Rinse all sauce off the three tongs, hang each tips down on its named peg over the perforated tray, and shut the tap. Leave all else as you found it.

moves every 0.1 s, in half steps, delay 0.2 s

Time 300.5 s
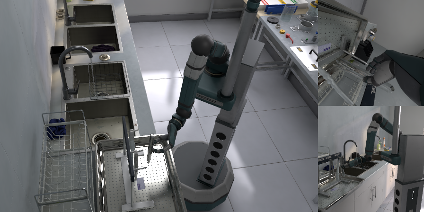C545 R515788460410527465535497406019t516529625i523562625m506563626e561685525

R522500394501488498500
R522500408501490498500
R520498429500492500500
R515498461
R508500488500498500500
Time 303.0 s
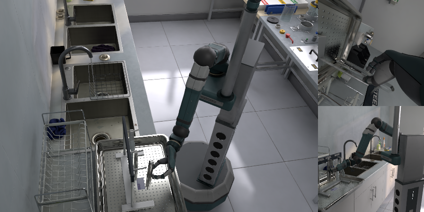C545 R514788428414527458543496410019t516529625i523562625m506563626e565694516

R471502494500504500500
R473500494500504500500
R474504495500504500500
R478510496
R486516498
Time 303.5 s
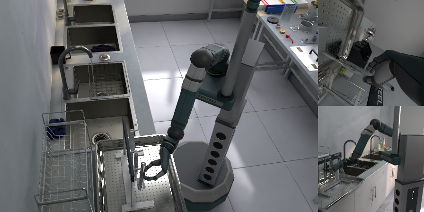C545 R506788427412527460540496409019t516529625i523562625m506563626e562697516

R494518500
R498520501500500500500
R500520500
R502520501
R502518501
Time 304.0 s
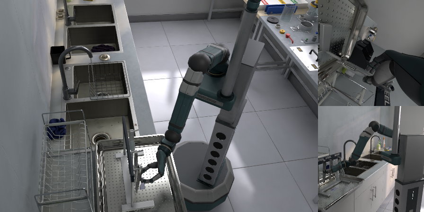C545 R503793426412527462539496408019t516529625i523562625m506563626e560701514

R500514500
R500508500
hold
hold
hold
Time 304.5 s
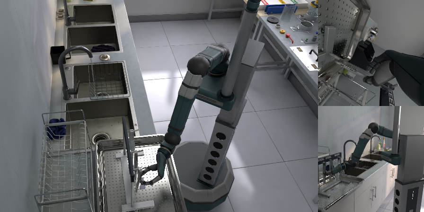C545 R503797426412527462539496408019t515529625i523562625m506563626e559705513

hold
hold
hold
hold
hold
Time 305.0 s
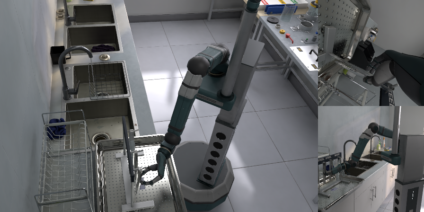C545 R503797426412527462539496408019t515529625i523562625m506563626e559705513

hold
hold
hold
hold
Rt501502499m500498499
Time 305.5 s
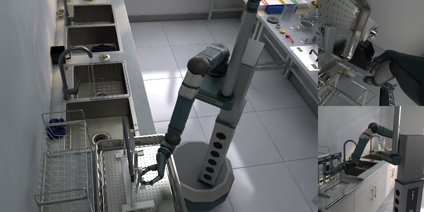C545 R503797426412527462539496408019t515529625i523562625m506563626e559705513

Rt500501500m500499500
Rt500499500i500501500m500501500
Rt500497500i500504500m500503500
Rt500495500i500506500m500505499
Rt501485499i500516500m500516498
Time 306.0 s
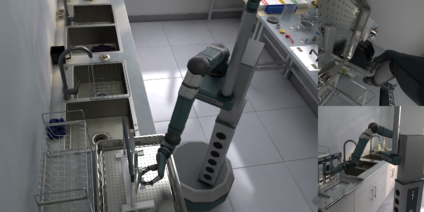C545 R503797426412527462539496408022t514527625i523562625m506565627e559705513

Rt501485498m500516497
Rt501488498m500512498
Rt500498500m500502500
Rt500503501m500497501
Rm500496501
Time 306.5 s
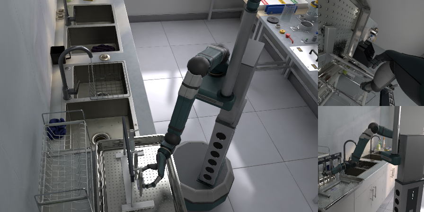C545 R503797426412527462539496408056t515510624i523578625m506584624e559705513

hold
R504500501
R515500504500498500500
R529500508500496500500
R541500510500494500500
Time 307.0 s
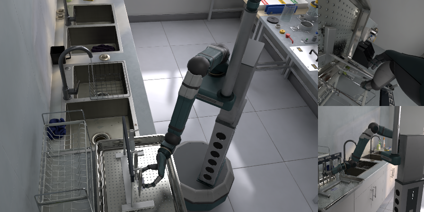C545 R504797426412527461539496408050t515514625i523579625m506580625e559705513

R546500513500494500500
R547498518500494500500
R539496530501496498500
R515494565502504492500
R492490600501512488500
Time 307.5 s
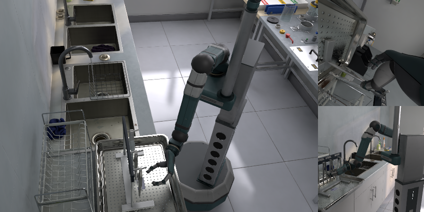C545 R515797430414527457543496410050t515514625i523579625m506580625e563701513

R479490617502516486500
R474490620502518486500
R474488620502520484500
R474488620501522482500
R466490619497526480500
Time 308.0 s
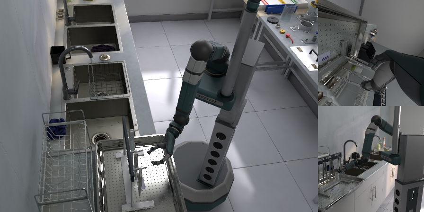C545 R513795458413538468532494405050t515514625i523579625m506580625e561689521

R455490616494530477500
R442492610490534476500
R431492605486538475500
R423494603482540474500
R422494600480542476500
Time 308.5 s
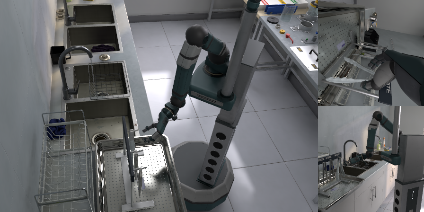C545 R503793488417555488504484401050t515514625i523579625m506580625e555679535

R420498600481540480500
R418500599482540482500
R414502596484538485500
R411504593487536488500
R412506591490532491500
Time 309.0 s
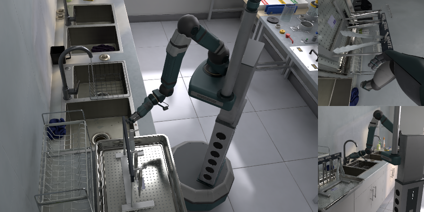C545 R482793515429570505464470412050t515514625i523579625m506580625e546676549

R414508592491530493500
R418510597491530495500
R423510601491530495500
R429510604491528495500
R432510607491528495500
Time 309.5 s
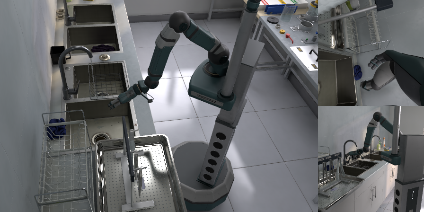C545 R460795540438576517438466429050t515514625i523579625m506580625e537679562

R434514608490528497500
R435518604490526497500
R438520595490524497500
R440520585490522499500
R443524577492520500500
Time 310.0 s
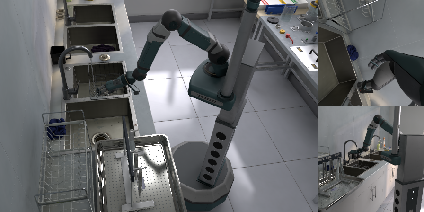C545 R444799565446581524422463449050t515514625i523579625m506580625e529685575

R442526573492518500500
R442528573490518499500
R444528573489518501500
R448528575491518502500
R451526576491516502500
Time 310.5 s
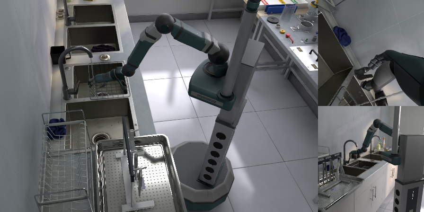C545 R428806586452584526414460468050t515514625i523579625m506580625e522696584

R461522566491514502500
R471518550493510502500
R484508527498506501500
R495502509
hold
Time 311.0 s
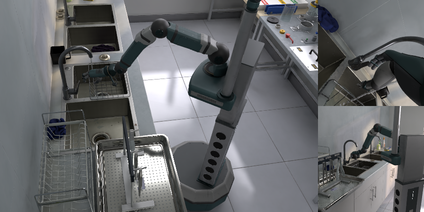C545 R416813604455586525411457485050t515514625i523579625m506580625e517708592

hold
hold
hold
hold
hold
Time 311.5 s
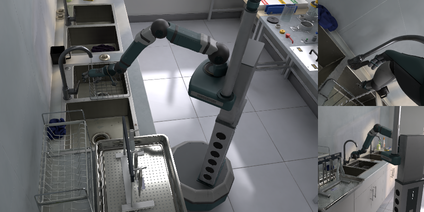C545 R416813605455585525411457485050t515514625i523579625m506580625e517708593

hold
hold
hold
hold
hold
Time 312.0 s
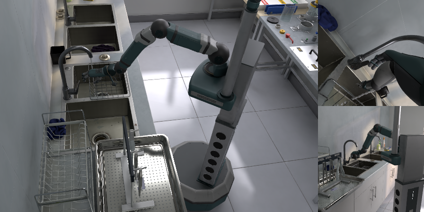C545 R416813605455585525411457485050t515514625i523579625m506580625e517708593

hold
hold
R488512499t500509500i501491500m500491500
R476522495499500502500t500512500i501488500m500488500
R473520494499498502500t500511500i500488500m500488500
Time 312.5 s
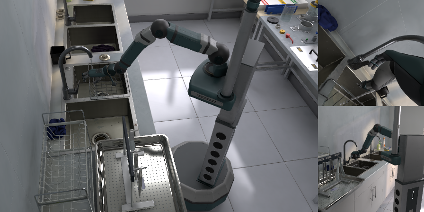C545 R415813605455585525411457485050t515514625i523578625m506579625e517708593

R471510494t500504500i500495500m500495500
R473500494t500505500i500497500m500496500
R474498495t501508498i499496499m500496499
R474498495500498500500t501517495i499491498m500493497
R474500495t499500500i500500501m500502501
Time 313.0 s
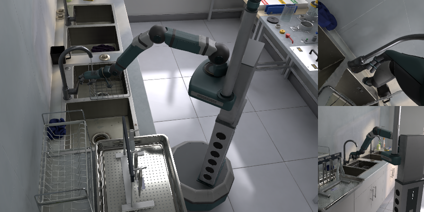C545 R408816603454585525411457484023t515527625i524565625m506564625e515716592

R476498495t499495501i501503501
R483498495m500507503
R488500497t500497501m501508503
Rm501510503
Ri500502500m501512503
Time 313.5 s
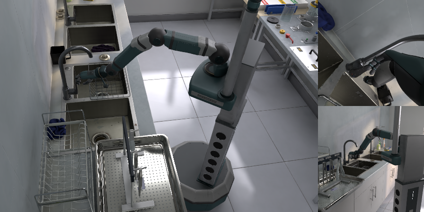C545 R403816602454585524412457483016t515530624i524563625m506558623e514720592

Ri500503500m501514504
Rm501515504
Ri500504501m502516504
Rm502517504
Ri500504501m502518504
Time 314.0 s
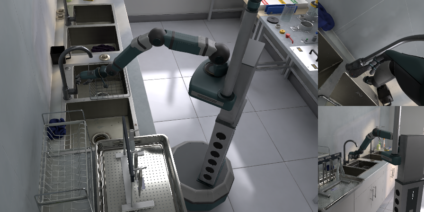C545 R403816602453585524412456483017t515529624i524563625m506559624e514720592

Rm502519504
Rm502519504
Rm502520504
Rm502521504
Rm502522504
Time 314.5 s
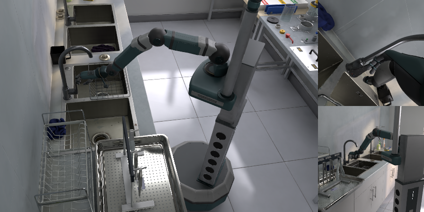C545 R403816602453585524412456484019t515529625i524565625m506560624e514720592

hold
Rm502523504
R491496495t500492500i500510501m502531503
R504490493t500480500i500522500m501546499
R517480490t500476500i500529499m501549497
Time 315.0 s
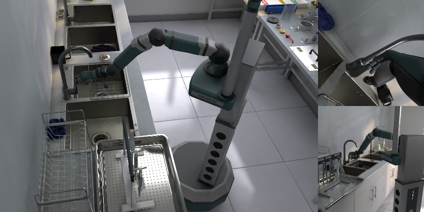C545 R404816602453585524412456484020t515529625i524566626m506562624e514720592

R529470487i499530496m500547494
R543470481501498496500m501535492
R562468472501496490500m500510498
R583462465500494485500i501494501m500483504
R591458459499494483500i501488503m500477506
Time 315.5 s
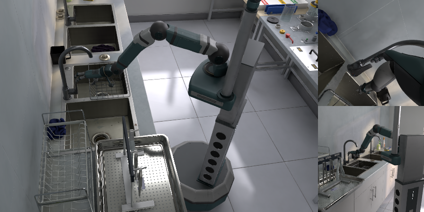C545 R413811599454586524411457482090t515504625i523603623m507616620e516710591

R592460456499494481500m500482503
R591460451500492479500i500494501
R587460452499492481500
R574466459499494483500
R557476468499494487500
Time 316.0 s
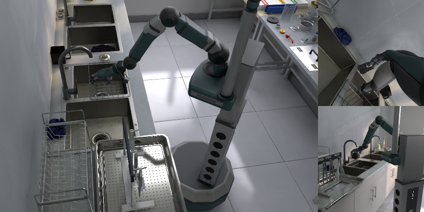C545 R437800587466592521407471476073t515503625i524591625m507592625e527687586

R530488483
R510498494499500496500
hold
R500500500
hold
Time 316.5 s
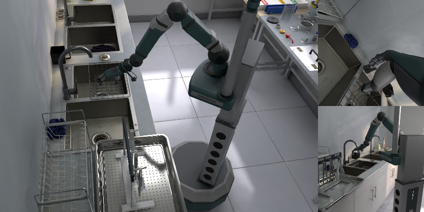C545 R447796582473594519406478474073t515503625i524591625m507591625e535677583

hold
hold
hold
hold
hold
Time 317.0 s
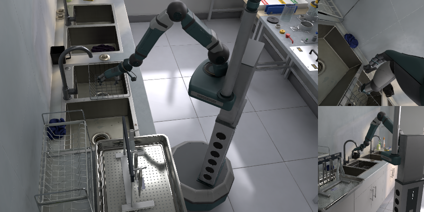C545 R447796582473594519406478474073t515503625i524591625m507591625e535677583

hold
hold
hold
hold
hold
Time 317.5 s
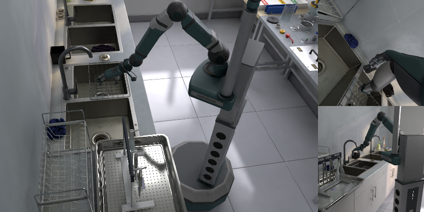C545 R447796582473594519406478474073t515503625i524591625m507591625e535677583

hold
hold
hold
hold
hold
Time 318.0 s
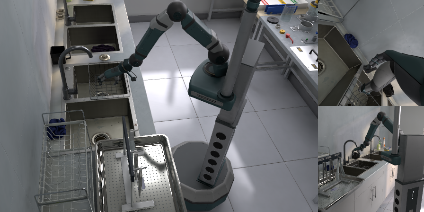C545 R447796582473594519406478474073t515503625i524591625m507591625e535677583

hold
hold
hold
hold
hold
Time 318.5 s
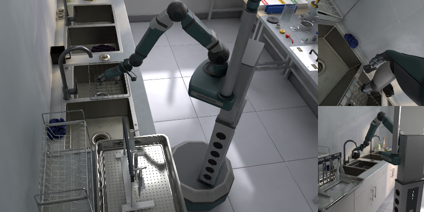C545 R447796582473594519406478474073t515503625i524591625m507591625e535677583

hold
hold
hold
hold
hold
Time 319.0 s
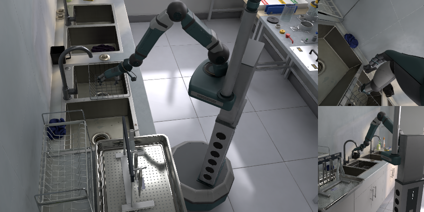C545 R447796582473594519406478474073t515503625i524591625m507591625e535677583

done
